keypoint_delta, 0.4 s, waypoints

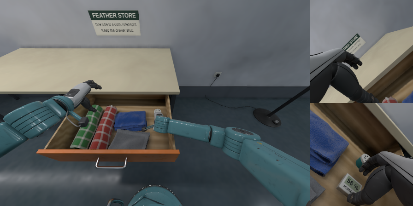R 17 596 341, 0 100 3, 0 -3 100, 61, tips 15 9 124, 21 85 126, 4 85 126. L -262 332 318, 2 87 48, -5 49 -87, 90, tips 15 6 124, 21 -99 125, 4 -99 125. Base. Head 0 49. Camera 1269, 0 75 66, 100 0 0

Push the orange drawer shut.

R498450494500500496500500505t500500500i500500500m500500500 L500500500t500500500i500500500m500500500 B500500500
